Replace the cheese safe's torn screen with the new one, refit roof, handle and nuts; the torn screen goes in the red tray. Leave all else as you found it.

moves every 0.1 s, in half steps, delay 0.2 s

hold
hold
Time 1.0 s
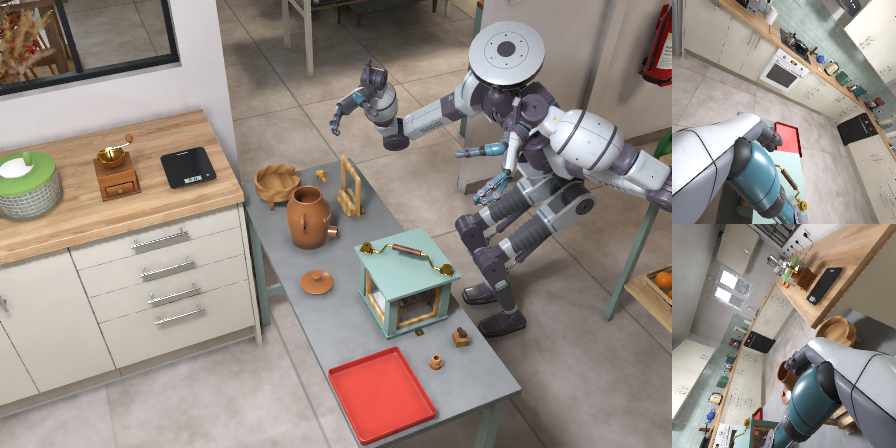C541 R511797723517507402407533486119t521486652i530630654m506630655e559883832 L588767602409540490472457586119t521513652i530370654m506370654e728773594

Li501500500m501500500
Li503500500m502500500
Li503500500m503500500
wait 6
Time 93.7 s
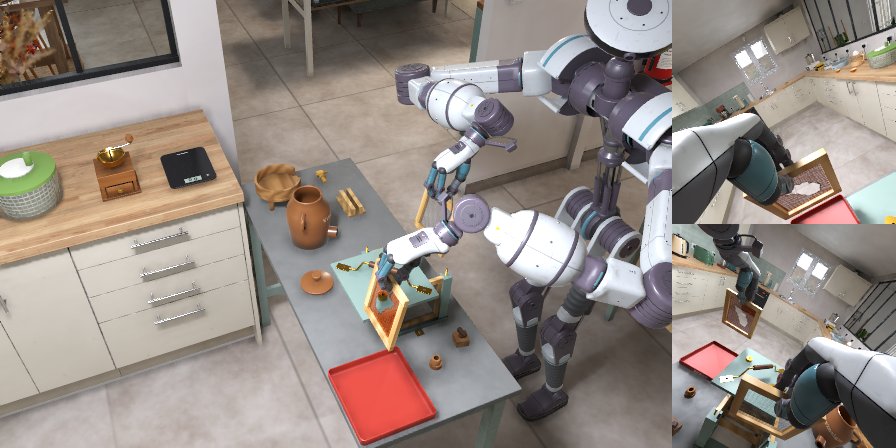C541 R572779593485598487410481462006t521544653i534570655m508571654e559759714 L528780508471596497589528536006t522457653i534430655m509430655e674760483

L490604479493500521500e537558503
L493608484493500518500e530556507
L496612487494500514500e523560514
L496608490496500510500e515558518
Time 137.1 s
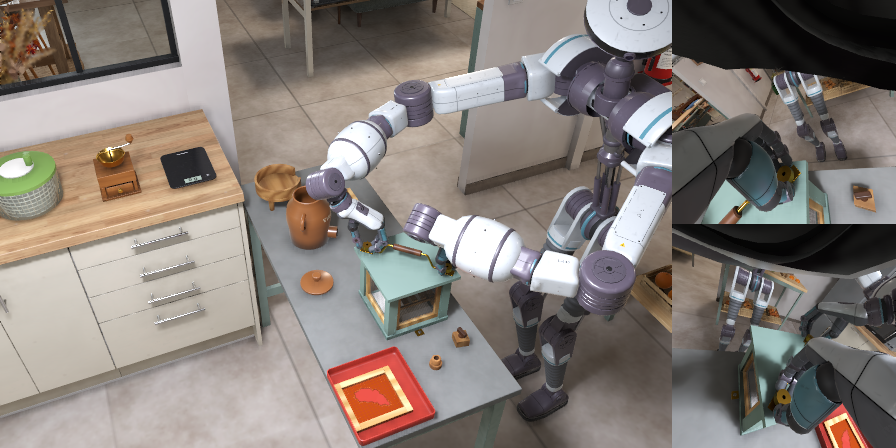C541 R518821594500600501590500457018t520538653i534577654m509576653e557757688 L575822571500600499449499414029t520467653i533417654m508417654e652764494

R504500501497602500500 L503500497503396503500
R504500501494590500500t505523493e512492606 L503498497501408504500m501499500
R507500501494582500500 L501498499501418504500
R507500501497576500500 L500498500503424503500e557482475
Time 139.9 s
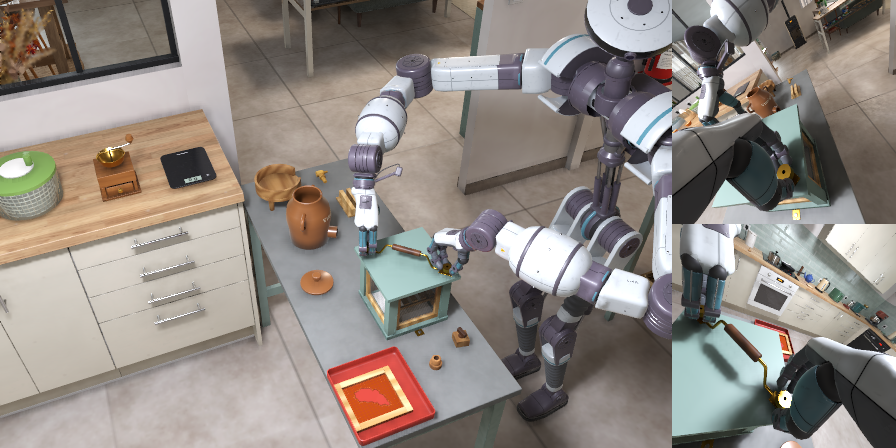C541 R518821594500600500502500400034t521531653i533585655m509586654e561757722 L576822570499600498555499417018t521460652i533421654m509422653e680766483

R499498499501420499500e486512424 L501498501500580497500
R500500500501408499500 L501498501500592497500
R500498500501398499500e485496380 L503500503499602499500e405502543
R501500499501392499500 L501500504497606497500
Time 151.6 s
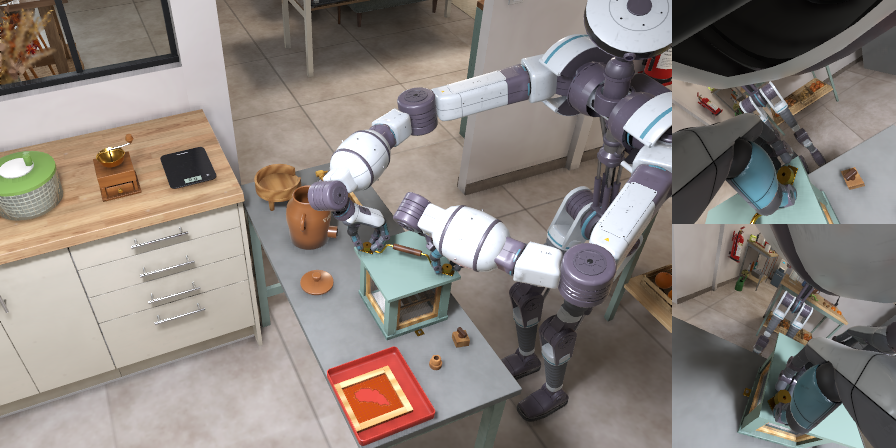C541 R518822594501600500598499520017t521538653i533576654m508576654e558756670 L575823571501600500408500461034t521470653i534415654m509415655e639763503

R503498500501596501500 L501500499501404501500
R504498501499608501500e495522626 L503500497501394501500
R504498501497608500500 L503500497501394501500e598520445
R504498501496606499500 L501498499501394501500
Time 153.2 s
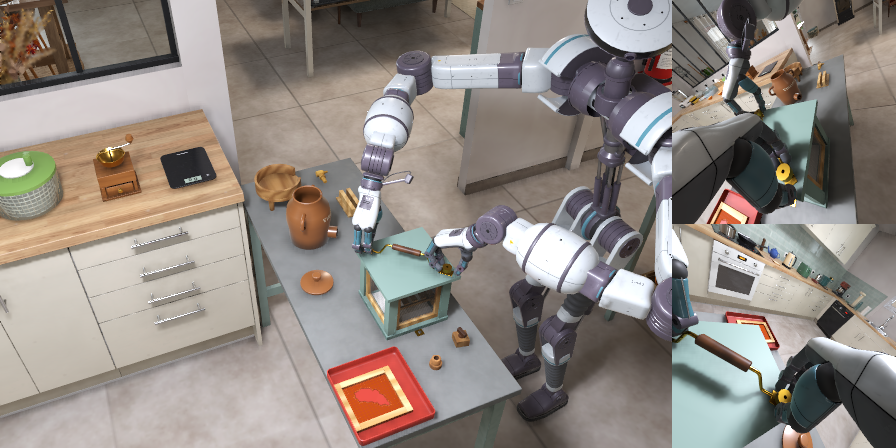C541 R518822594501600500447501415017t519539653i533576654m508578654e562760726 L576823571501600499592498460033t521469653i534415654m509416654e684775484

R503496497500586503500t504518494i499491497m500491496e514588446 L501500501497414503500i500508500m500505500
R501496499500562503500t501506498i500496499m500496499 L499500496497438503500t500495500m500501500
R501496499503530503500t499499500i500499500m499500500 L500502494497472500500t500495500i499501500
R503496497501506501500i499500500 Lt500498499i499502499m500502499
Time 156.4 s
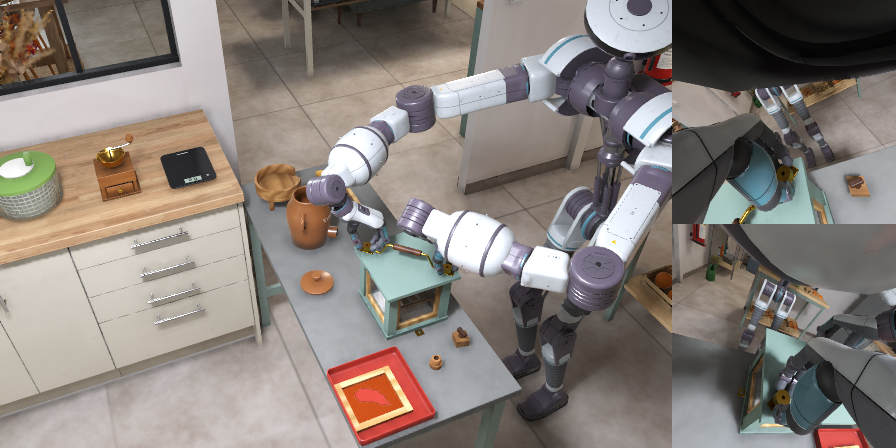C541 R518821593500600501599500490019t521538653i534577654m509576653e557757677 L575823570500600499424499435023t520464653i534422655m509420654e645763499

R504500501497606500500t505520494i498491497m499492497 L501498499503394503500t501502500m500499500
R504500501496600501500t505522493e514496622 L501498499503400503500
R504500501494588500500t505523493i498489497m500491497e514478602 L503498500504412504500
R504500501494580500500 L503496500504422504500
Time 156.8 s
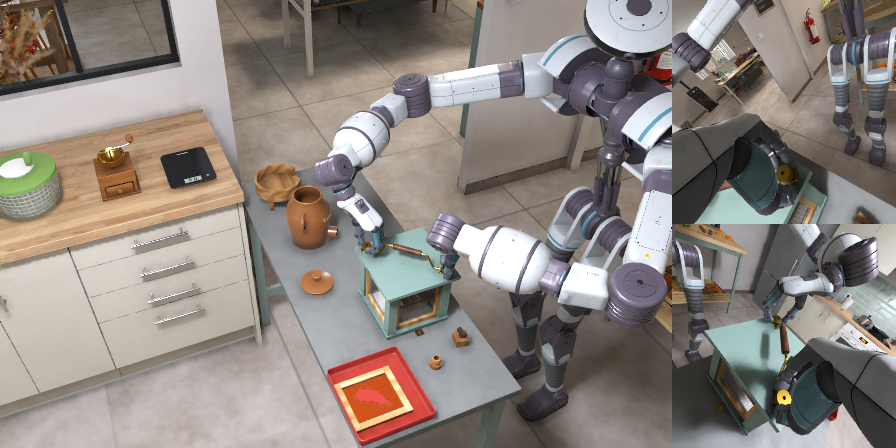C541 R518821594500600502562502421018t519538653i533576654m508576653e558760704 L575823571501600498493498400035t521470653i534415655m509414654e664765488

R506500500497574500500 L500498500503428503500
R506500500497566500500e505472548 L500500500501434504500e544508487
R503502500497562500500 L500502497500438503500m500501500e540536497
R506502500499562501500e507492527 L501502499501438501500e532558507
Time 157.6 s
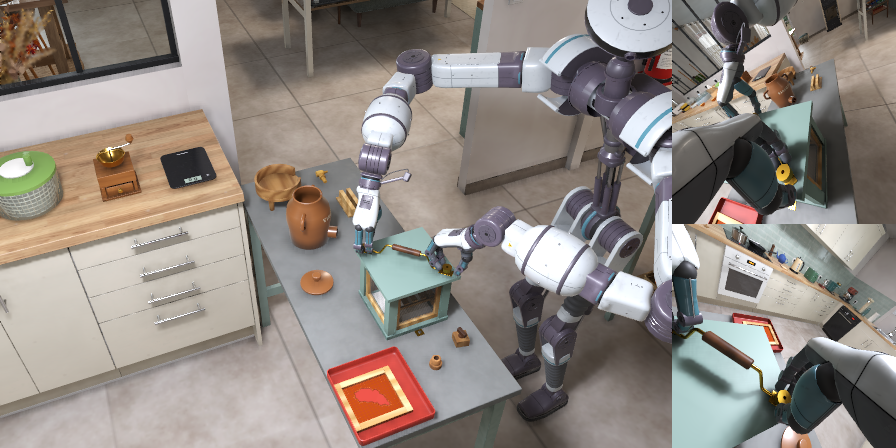C541 R518821594501600501453501412017t519539652i533576655m508577654e562758727 L576823571501600500588499453034t521470653i534415655m509415654e685777485

R503500497501588501500t506521494i498488496e519606451 L500498503499412501500t500493500i500508500m500508500
R503500497501578501500t503512497i499493498m500494498 L501498499499422501500t500490500i499506500m500505500
R501500499501546501500t500501500i500499500m500499500 L499500493496454501500t500496501i498506500m500500499
R503500497503518503500t499499500i500499500m500501500 Lt500497500i499498500m500500499
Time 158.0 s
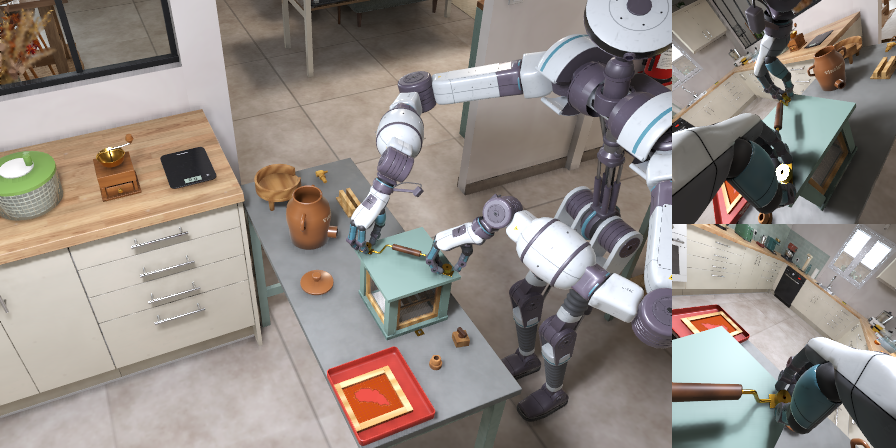C541 R518821594501600499412501453017t520539653i534577655m509577654e565776719 L576823572501600501599499511025t521465653i535421655m509418655e679787491

R503500500503500503500i499500500 L503504497499500499500t500497499i499502499m500503499
R503500500501478501500t500500499i499500499m500501499 L501504496499522499500t501488496i499507498m499508498
R501502499501444499500t500499499i500501499e501480538 L501504496499556499500t502481493i498512496m499512496
R500502500500420497500t500495500i500504500m500504500e498460547 L501504496499580499500t501479493i498513496m499511496
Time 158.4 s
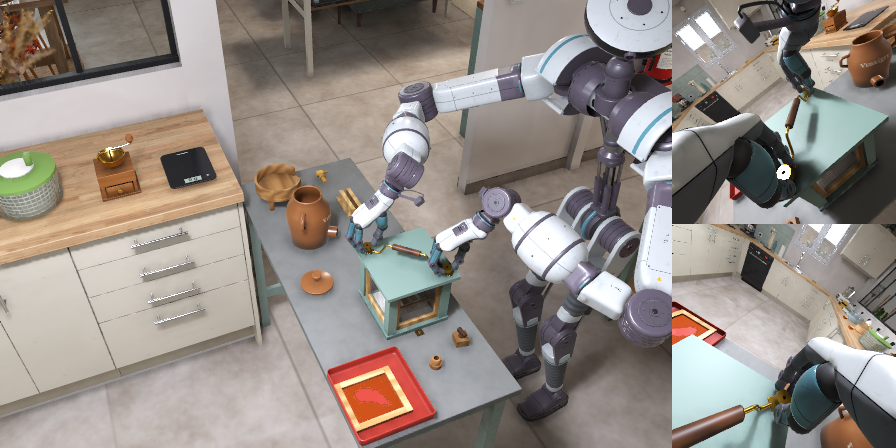C541 R519821594500600500408500462021t520537653i534579656m509579655e565776719 L576822571500600500598500521020t522462653i534421655m509419654e679787491

R501500501499420499500t500492500i500508499m500507500e493438541 L500502497500582500500t500479493i498513496
R500498500499426499500t501494501i500506500m500506500e486422528 L500502497501576499500
R499498501497430497500t501498501i500503500m500502500e483420511 L500502497501572499500
R496500501497432497500e486440500 L500502497503568500500e494468489
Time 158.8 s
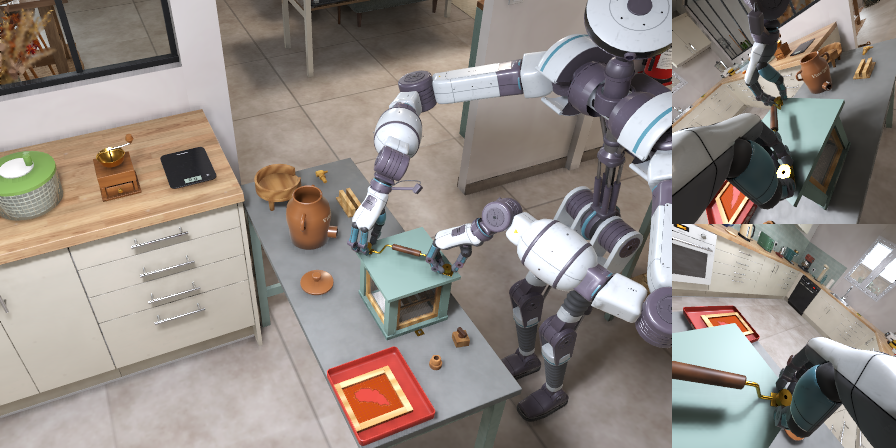C541 R519822594500600501436501424029t520533652i533583655m509584654e564768725 L576823571500600498597499474017t522460653i534423654m508422654e684780486

R494496500497434497500t501501500i500499500e490470487 L500500497503566500500
R497500500499436499500t501500500 L500500497501566499500
R497498500499434499500 L499502499501570499500
R499500499500428497500 L499502499501574499500
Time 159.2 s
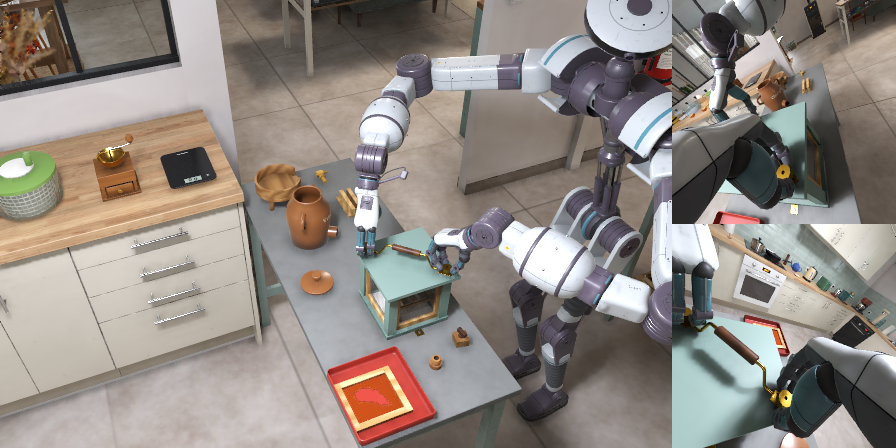C541 R519821594500600501482501402034t520531653i533586655m509586654e561756725 L576823571500600498571499430017t521460652i534423654m508422654e683773484

R499500499500422497500e489516432 L499502499501578499500
R499500499500414497500 L499502501500586497500
R497498497501404499500 L499502501500596497500
R497502497501398499500e486494375 L499502501500602497500e404498545
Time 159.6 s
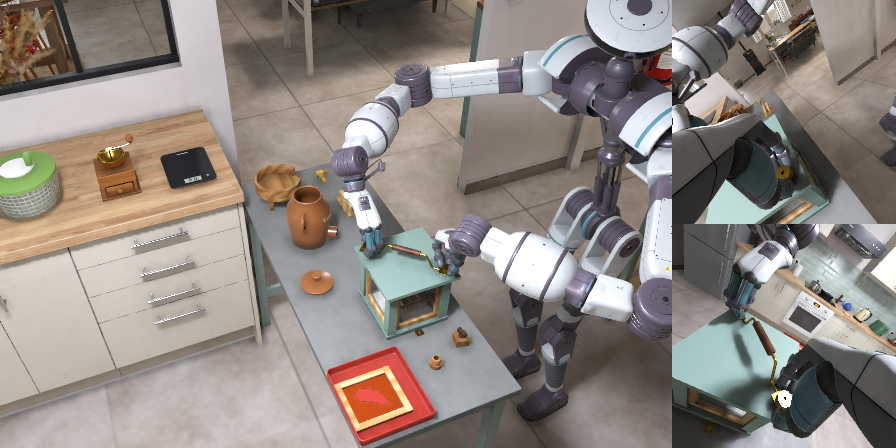C541 R519821594500600500535500406034t521531653i533585655m509586654e559760715 L576823571499600499524499403017t520460652i534424654m508422654e674774487

R499500499503398500500 L500502503499602499500e404480545
R499500499503398500500t500503500i500497500m501498500 L500502503499604499500e406472548
R500496497503394500500t500506500i500494500m501494500 L500502506499606499500
R503500500506404500500t500509500m501493500 L500502506499596499500t502486496i498506498m500506498e423480548
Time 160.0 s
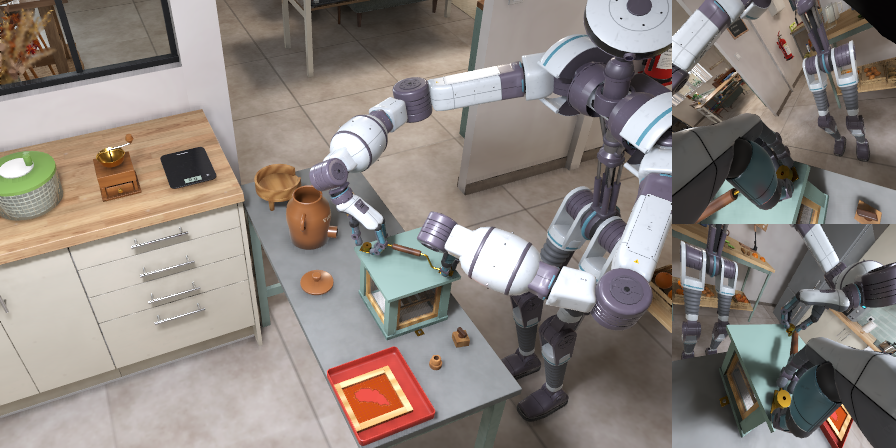C541 R518822594500600499589499455034t521531653i533585655m509586654e557760691 L575823570499600500453500412017t520461653i534425654m508422654e655773495

R504500499504440501500t500504500i500495500m500496501 L501502504499560499500t500496499i500501500m500501500e452478528
R501496499504474501500t500499500i500495500m500495500 L503502506499526499500t499500500i500499500m500499500
Rt500506498i500497499m500498499 Lm500498500e492488503
Rt501516496i499495498m499495497 Lt500499500i500499500
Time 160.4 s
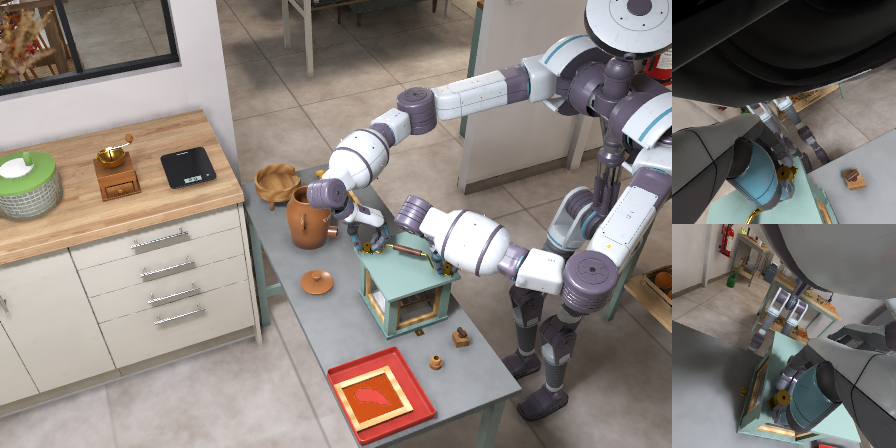C541 R518821594501600499599499517022t521536654i533579655m509578655e558756671 L575823570500600501409500458018t520462653i534425654m508422654e641768504

Rt502525492i499492497m499492496 L500500500t500498499i500498500m500498500
Rt503525492i499491497 Lt500501499i500496500m500496500
Ri499490497m500491496 Lt501504499i500492500m500494500
Ri498490497 Lt502505500m501496501
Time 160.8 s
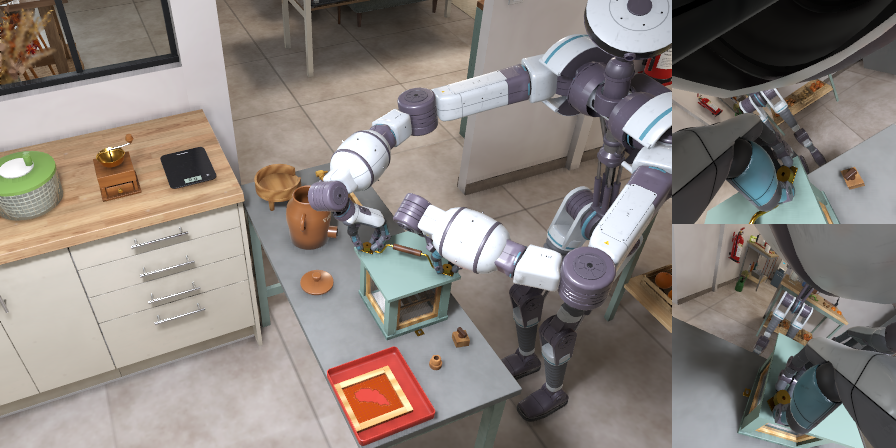C541 R518822593501600501598499520018t521538653i534577654m509577654e558755669 L575823571500600500408500462023t520465653i534423654m508420654e640767504

hold
R503498503500502500500 L501500501t501501501
R503498503500506500500 L501500501500496500500e500492497
R501498501499520501500 L501500501500480500500e509478486
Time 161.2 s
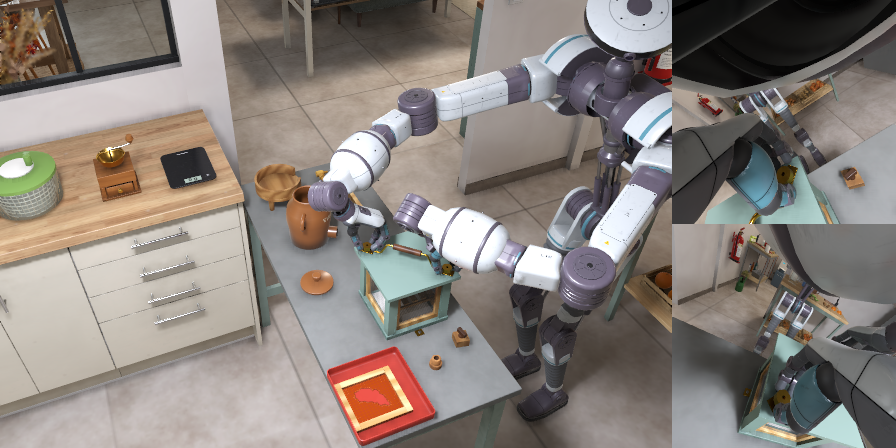C541 R518822593501600501598499520018t521538653i534576654m509576654e558755669 L575823571500600500408500462033t521469653i534416654m509415654e640767504

R503498503499560501500e491510559 L500500500499440501500m500499500e537482466
R503498503500594500500 L501498499499406501500
R503498503499606499500e494524622 L504498499501394501500
R506498503497608500500 L504500499503392500500
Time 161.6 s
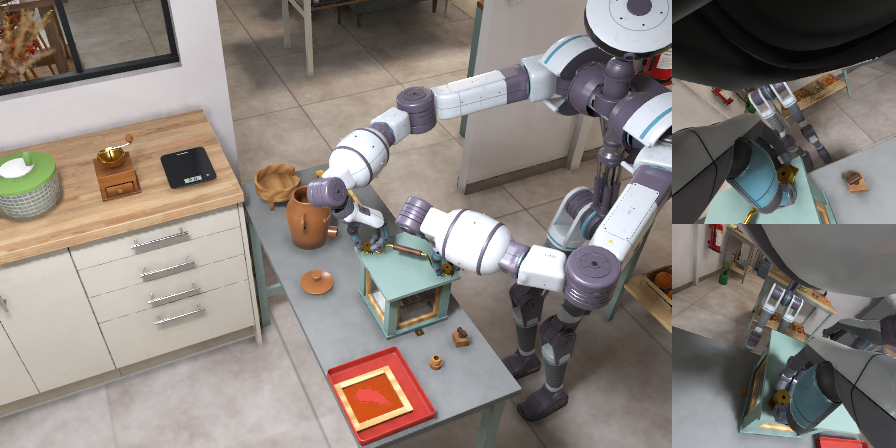C541 R518822593500600501600500499018t521538653i534577654m509576654e558756675 L575823571500600499418499443033t521469653i534415654m509415654e643764501

R506500503497608500500e508516639 L503498497503394503500
R506498503496604501500 L501496499503396503500
R506498503496594501500e512486612 L503496500503406503500
R506500500494584500500e511474591 L503500500503418503500
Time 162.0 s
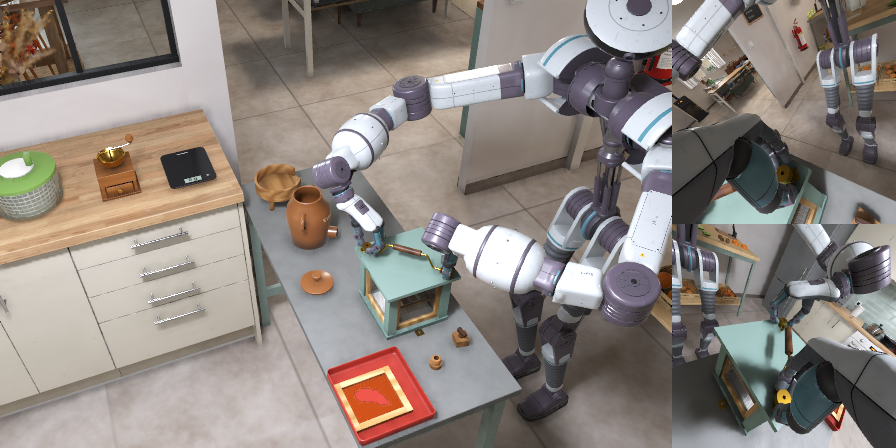C541 R518822594500600502562502421018t520538653i534576654m509576653e558760707 L575823570501600498493498400034t521469653i534415654m509414655e667765487

R506500500496576499500 L501500499501424504500
R506500500497570500500 L503500500501430504500
R506500500497564500500e505470542 L503500500501436504500m500502500e542522492
R506500500497562500500t506523493m499490496 L499500496500438503500e537550503
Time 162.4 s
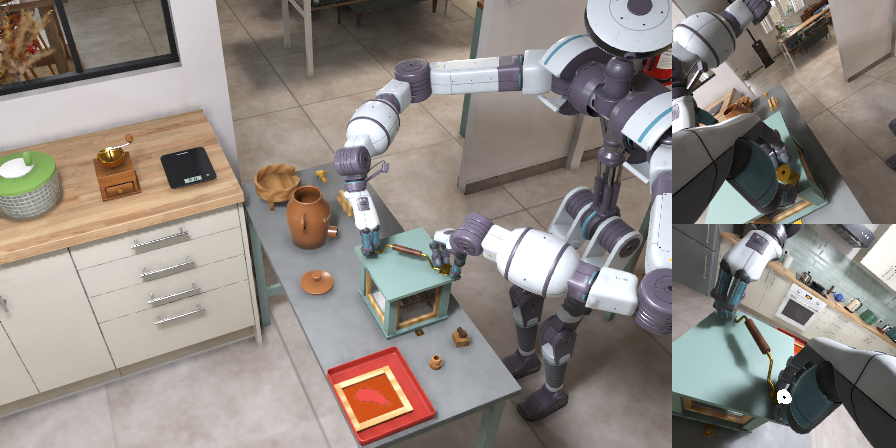C541 R518822594501600501505501400018t519539653i534576654m509577654e560755722 L576823571501600498552498415035t521469653i534415654m510412655e679763482

R507500499499562501500e508508523 L497502492500436503500m498505499e530568513
R506500497501564501500e513550516 L494502489499434501500m497507498e523576520
R504500496500566500500e514572503 L493504484499430501500m497509498e510566521
R503500494500572500500t506520494i498487496m500487495e517584489 L493504479496424501500t500497500i499501501m496508498
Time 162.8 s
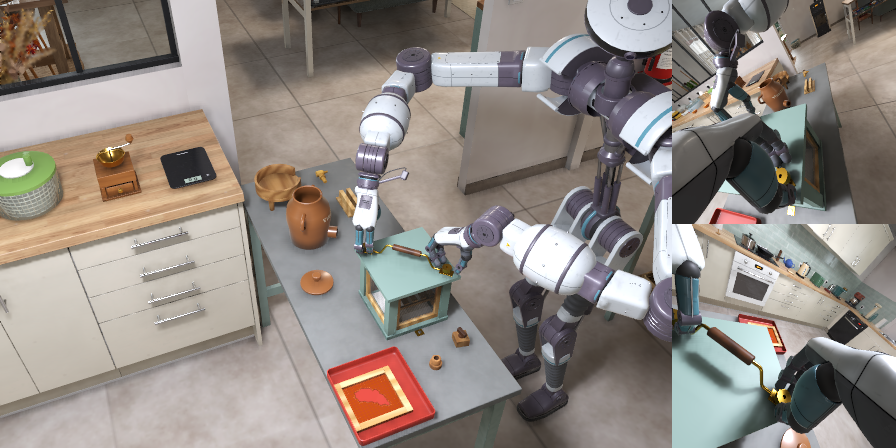C541 R518821594500600500465500407017t520540653i534577654m508578654e561752726 L577822573501600500581499442036t521469653i534415654m512409656e684772483

R503500494501582501500e520604466 L493506476494410500500t500493500i499505501m496507500
R503498494501588501500t504516495i498490497m500490497e514594446 L499502496497408500500t500491500i500508500m499500500
R503498497500564503500t501508498i499497499m500498499 L499502496496434501500t500495500
R501498496501530504500t499501499i500501500m500501500 L500502492496468501500t500495500i499505500
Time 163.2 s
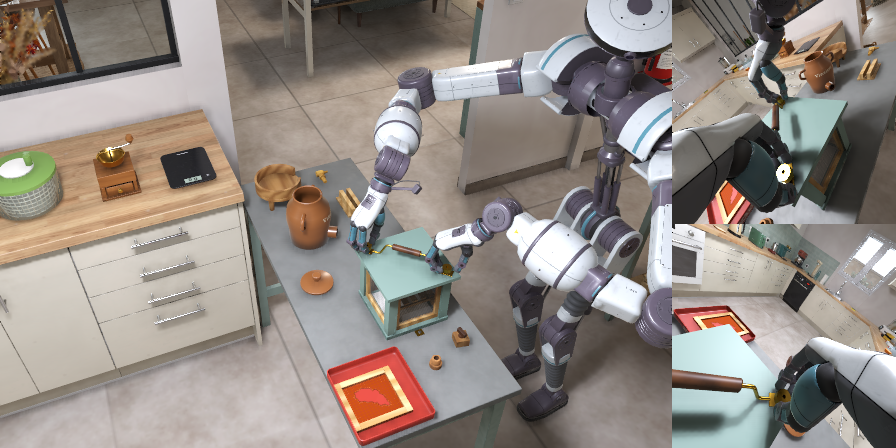C541 R518822594501600500421501439017t521539653i534577654m508577654e565771723 L576823571501600500600499493029t521466653i535417655m509417654e683784488

R503498494501506501500t499501499i500501500m500502500 L501504493497492500500t500496498i499502499m500504499
R503498497500492500500t500501499i500502500m500502500 L501504496499506499500t501487496i498506498m500508498
R501500499500462500500t501501500i500502500 L500504497499538499500t502479492i497511496m500511496
R500502500501430499500t501499500i500503500m500502500e498464544 L501504496499570499500t502479493i497512496
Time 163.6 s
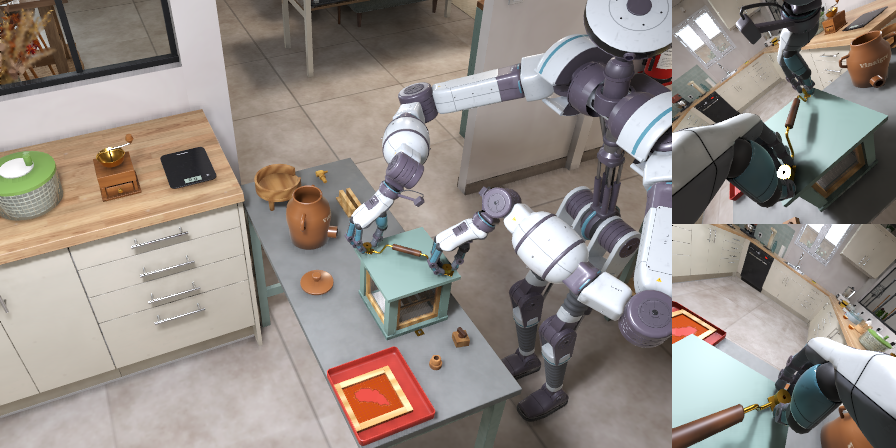C541 R519821594500600500407500463021t521538653i534579655m508580654e565777718 L576822571500600500598500522020t522461653i535422655m509419654e678788492

R500500500500418500500t500493500i500506500m500506499e493442544 L501504496499582499500t501479493i498513496m499508497
R500500500499422499500t500493500m500507499e489426534 L499502496501578499500
R499502501499426499500i500503500m501505500e484418518 L499502496501574499500
R496498501497430497500m501500501e484428504 L499502496503570500500
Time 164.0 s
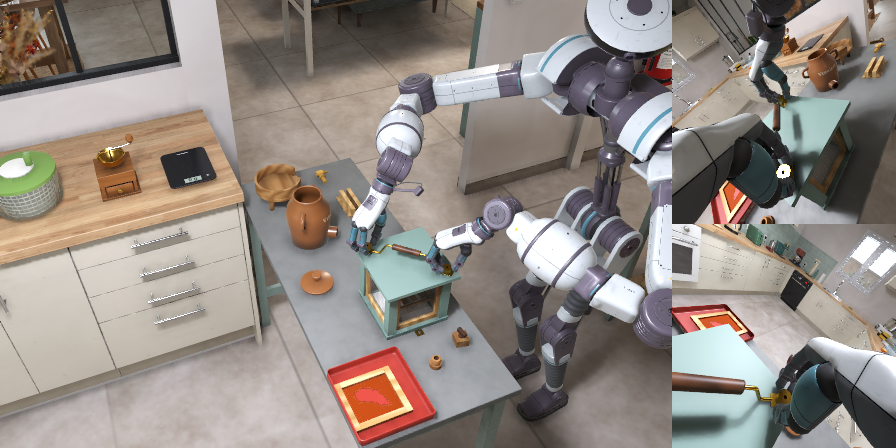C541 R519822594500600501430500428026t521536653i534583655m508583654e565770724 L576823571500600498598499480017t522459653i534422654m509421653e684782487

R496498501497434497500e486456491 L500502497503568500500e487468490
R496500501497434497500m500498500 L499502499501566499500
R497500500500434497500 L499502499501566499500
R497498500500430497500 L499502499501572499500
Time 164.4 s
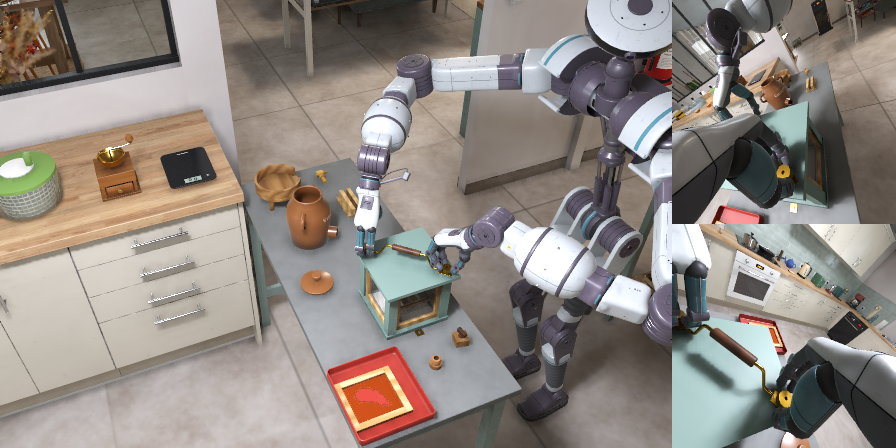C541 R519822594499600500477500403034t521531653i534586655m509586655e561756726 L576823571500600499574499433017t522459653i534423654m508421653e684775484

R499498499499424499500e490516439 L499502499500576497500
R499500499500420497500 L497502500500582497500
R499500499501410499500 L499502501499592499500
R499502499501400499500e485498380 L499502501499600499500
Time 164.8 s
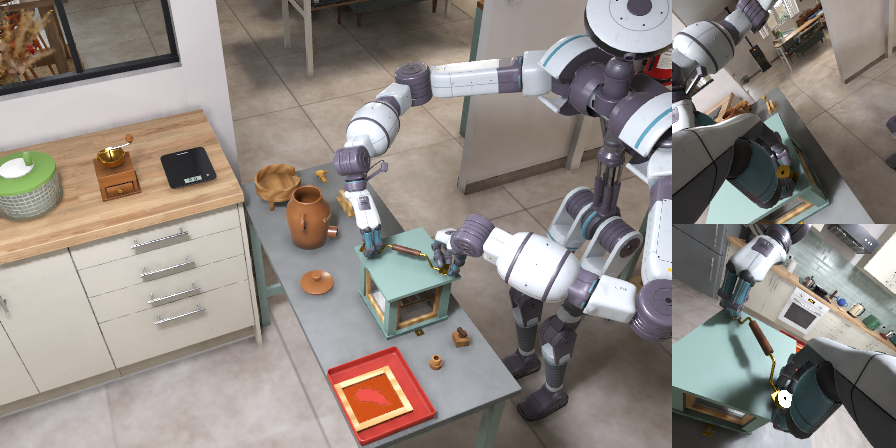C541 R518821594500600499529500404034t521531653i534586655m509586654e560760717 L576823570500600499530499405017t521460653i534423654m508421653e676774486

R499502499501396499500 L500502503500604497500e401490548
R499502499503396500500i500499500m500499500 L500502506500604497500e402476546
R500500497504396501500t500503500i500495500m500496500 L500502506499606499500
R501496499506396500500t500507500i500492500m500493500e508472377 L501502504496606499500t500482494i498509497m501506498e415478553
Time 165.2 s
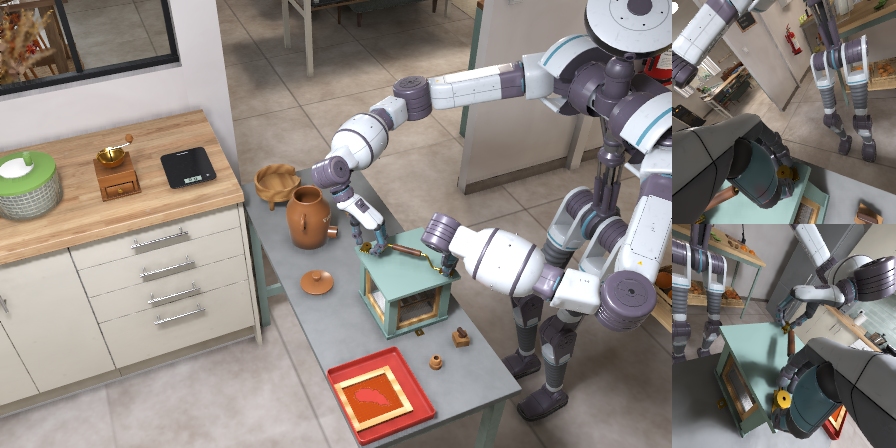C541 R518822594501600498590499456034t521531653i534585655m509586654e557759687 L575823570499600501451500413017t522460653i534424654m508422653e653773497

R506498500506422500500t500510500i500495500 L503502506496576499500t500492498i499504499m500502499e439476538
R503496500504462501500t500505501i500494500m500503501 L503502506497536497500t499500500i500499500m500499500e469478517
Rt500500499i499498500m501500500 L504502504499510499500t499500500
R503500500501506501500t501509497i499495498m500495498 L503502503500494500500t499500499i500499500m500498500
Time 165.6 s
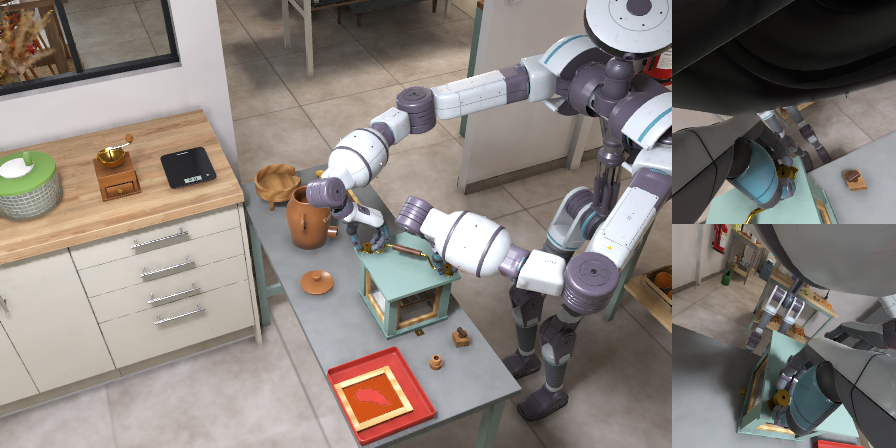C541 R518821593501600499599499515022t521536653i534579655m509579654e558756671 L575823570500600500410500456017t523461653i534424654m508423653e641769504

R503500500501544501500t502518494i498492497m499490497 L501500501500458500500t499499499i500498500m500498500
R501500501500584500500t502513496i499495498m499494498e493520583 L501500501500416500500t499500499i500497500m500497500e557510461
R503500503500606500500m500497499 L503500500500396500500t500504500i500494500m500494501
R503498503499612501500t502514496i499493498m500496498e499522633 L504498499501390501500t500505500i500494500m501495501
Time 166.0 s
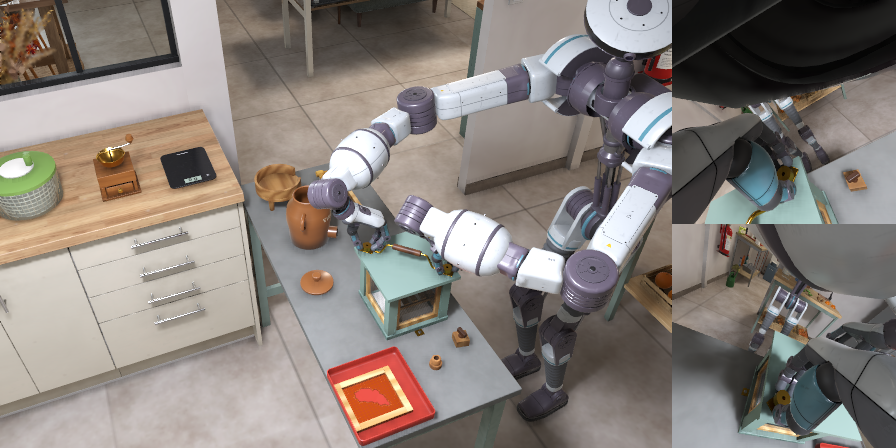C541 R518822594500600501600500506019t521537653i534576654m509576653e558756673 L575823571500600500414500448022t522464653i534422654m508421653e643769503

R504498501497610500500t502516496i499492498m500494498 L504498499501390501500
R504498501496608499500t503519494i498491497m500493497e511508633 L501496499503392503500m501499501e601496448
R504500501494598500500t504520494e512490617 L501500499503402503500
R504500501496584501500t505522493i498490497m500491497e511476596 L501498499503416503500
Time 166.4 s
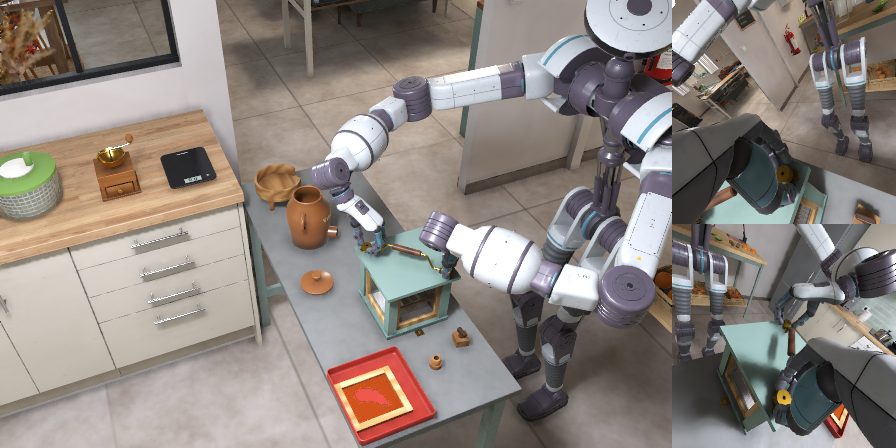C541 R518822594500600502566501425018t520537652i534575654m509576653e558760705 L575823571501600498488498401033t521469653i534415654m509415654e666770489

R504500501496578501500 L503498500503422503500
R503500500497572500500 L503502500501428504500
R504500501497566500500e507470544 L501500501501436504500e544510490
R504500499497562500500 L499500499500438503500e538538502
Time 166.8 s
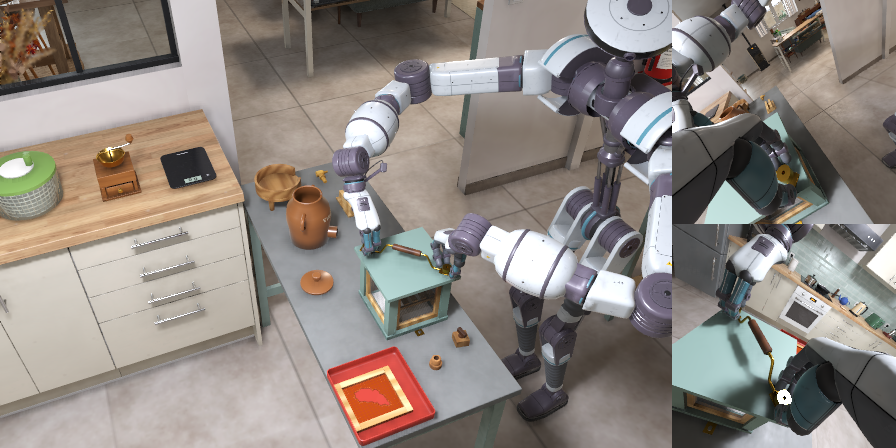C541 R518822594500600501515501401017t519538652i533576654m509577654e560756719 L576823571502600499543498410034t521469653i534415654m509414655e677768484

R504500499499562501500e507498524 L497500494500436503500m498505498e532562513
R506500500500564500500e511538517 L497500492500434503500m497507497e527576521
R504502499500566500500t505520494m499488495e513564507 L494500486497430503500m497509497e515570524
R503502497501568501500e516578493 L493500482496426501500m496508498e500552523
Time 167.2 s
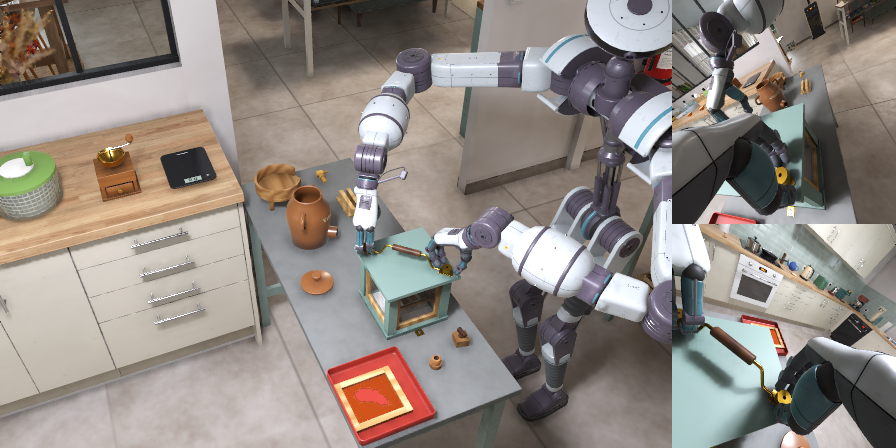C541 R518821594500600500468500405017t520539652i534576654m509578654e561752726 L577823573502600500579499439036t521469653i534415654m512409656e684775484

R501500496501578501500e519600473 L492502477496414501500t500496500i500504500m495508498
R501500496501590501500t504516495e519602451 L487504473496402501500t500493501i500507501m495510499
R499502496501574501500t501507498i499493498m500493498 L487504467494418500500t500490501i500510501m494504499
R501500496503540503500t499500500i500499500m500501500 L499502490497456500500t501500500i499499500m499502499
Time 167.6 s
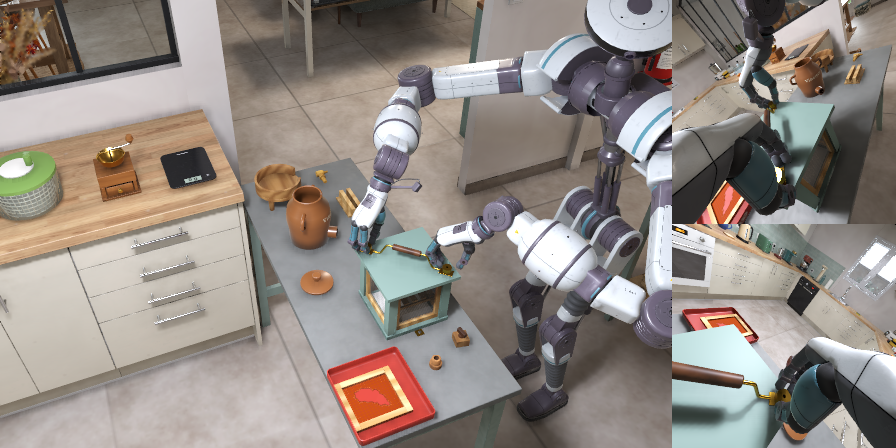C541 R519821594501600499424500435017t522542652i534579655m509579655e564769724 L578822575501600501599499485034t521469653i534416654m515412656e684788490

Rt499501499i500502500 Lt501496498i498498499m499503498
R501500499501498501500i500502500m500502500 L501506496496498499500t501488495i498502497m499508497
R500502497500470500500t500500499i500502500m500501500 L500504497497526500500t502483494i498507497m499509497
R499502499500438500500t500499500i500502500m500501500e500472542 L500504497499562499500
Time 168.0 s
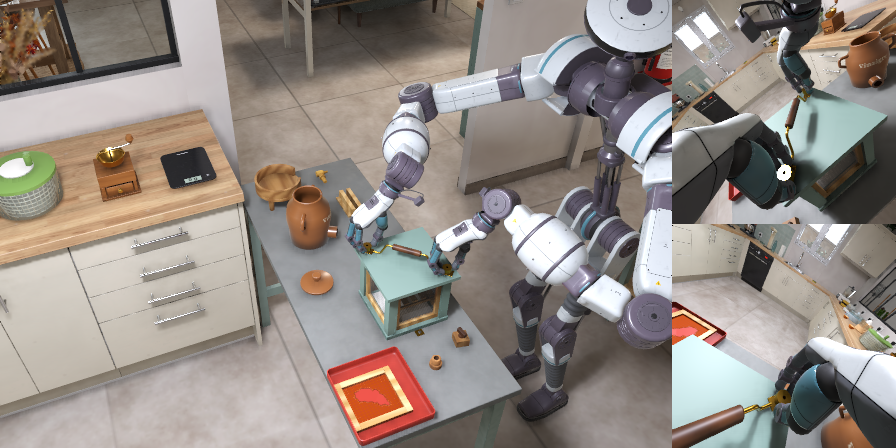C541 R519821594500600500407500464021t520539652i534579655m509581655e565777717 L576822571500600500597500522022t522462652i534420654m509419653e679793494

R500500500500420500500t501495501i500506500m500505500e496452547 L500502497499580499500t501483495i499511498m500508498
R499498501499420499500t501493501m500505499e489432537 L500502497501580499500t499484495
R497500503499424499500t501493501m500503499e483418523 L499502499501576499500t497484495
R497500503499428499500t500496501e483418508 L499502499503572500500
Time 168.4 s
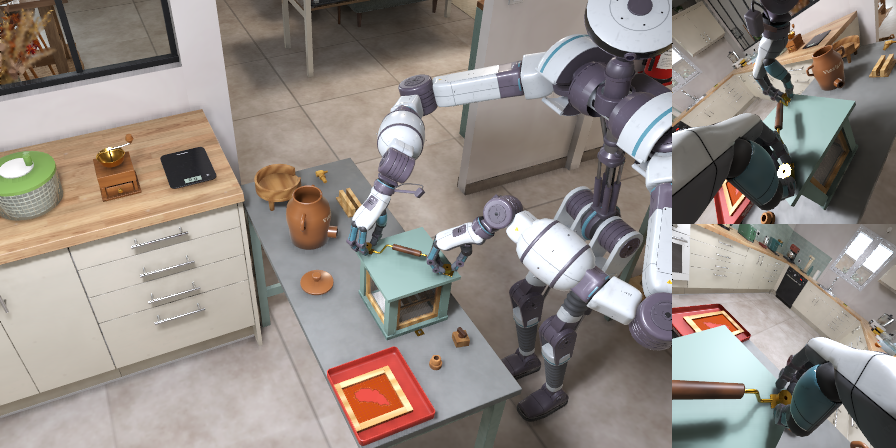C541 R519822593500600501433500426028t521536652i534583655m509584655e564768725 L576823571500600498597499478017t525459652i533420654m508422653e685785488

R497498503497434497500e486444494 L500502500503568500500e492468489
R496496501497436497500 L500502500501566499500
R497500500499436499500 L500502500501564499500
R497500500500434497500 L500502500501566499500
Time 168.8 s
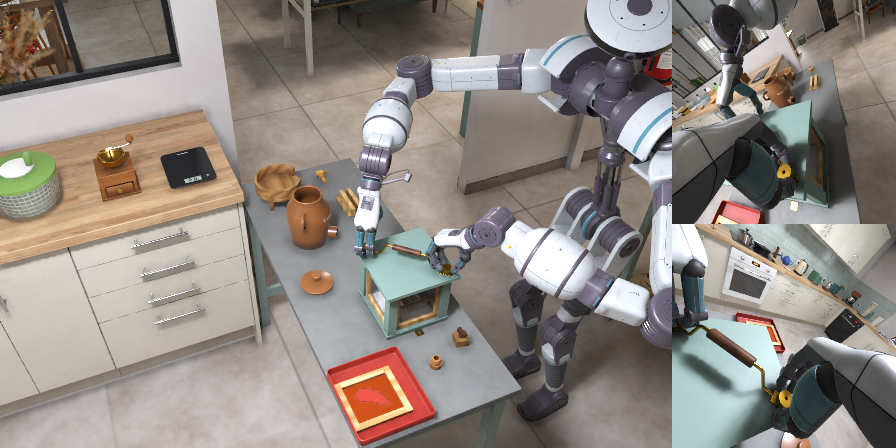C541 R519821594499600500479500402035t521530653i534586655m509586654e561756725 L576823571499600498573499431017t524459652i534421654m508422653e684778485

R499498499500428497500e490516445 L500502500500574497500e448490512
R499498499500422497500m500499500 L501502501500580497500e433484518
R499500499501414499500 L499502501500588497500
R499502499501402499500 L499502501500598497500t496484495i498508497m501508497
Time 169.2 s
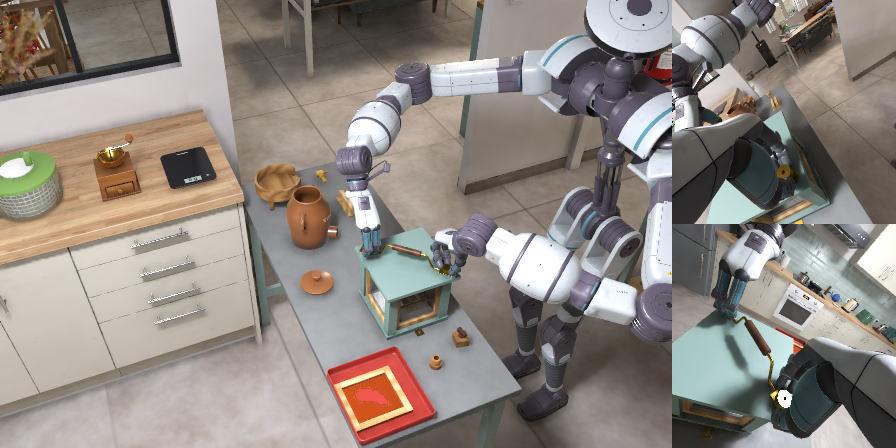C541 R518821594500600500531500405035t521530653i534586655m509586654e559760714 L576823570499600499528499404016t525459652i534422654m508422653e674776488

R500504500501394499500i500499500e488492371 L500502503500606497500e401496548
R499502499503392500500t500501500i500498500 L497502503499608499500t492484495i499506498
R497500500504390501500t500505500i500496500m500497500 L496500504497610497500
R499498499506388500500t500508500i500494500m500493500e508470369 L494502506497612497500t489486494i500503499m500509496e405480558
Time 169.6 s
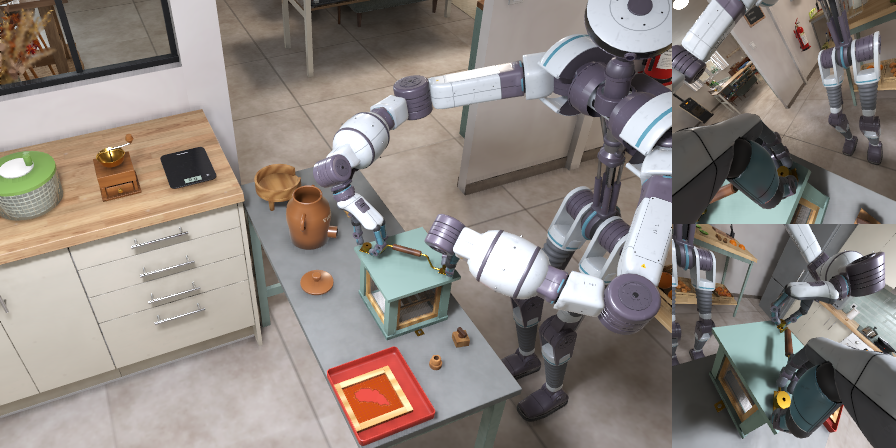C541 R518821594500600498582498442034t521530653i534585655m509585654e557761696 L576823570499600501465500406015t528459652i533426653m508421654e660776494

R503502503506414500500t500505500i500494500 L496500507497586500500e431474541
R504500501504456501500t500505500i500494500m501498501 L496498510497544500500t495487495i499503499e462476521
R501498504504484501500t500501500i500498500m500501501 L497498511496516499500e479484510
Rt501511497i499496498m500497499 Le489492506
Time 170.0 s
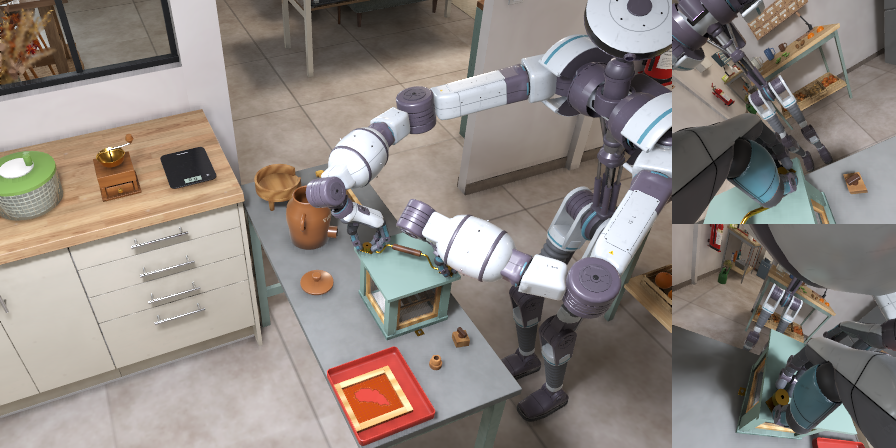C541 R518822593501600499599499514022t521536654i534580655m509578654e558756672 L576823569500600502411501455010t530455650i533428652m509421654e643773504

Rt502520494i498493497m500494497
Rt503525492i498490497m500491496 Lt490489496
Lt493490497m500507497
R501498504500502500500i499489497m499491497 L499498507t495495499i500501500m500504499
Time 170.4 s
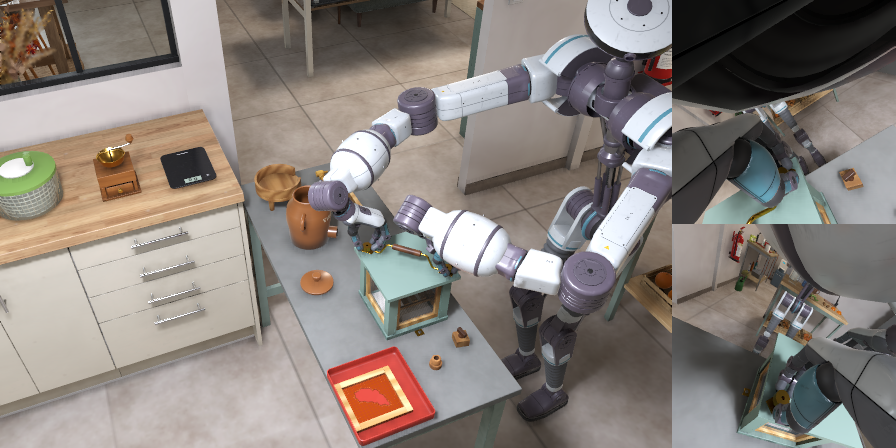C541 R518822593501600500598499520018t521538653i533577654m509576654e558755669 L576823570501600500408501462009t533454650i532428652m509422653e640771505

R501498504500506500500 L500498500t500500499i500499500m500501500e501486496
R501500504500536500500 L501498499t500501500m500499500e501482493
R501500504500578500500 Li500499500
R503500506499604501500e491524616 L500500500t499501500i500499500m500500499
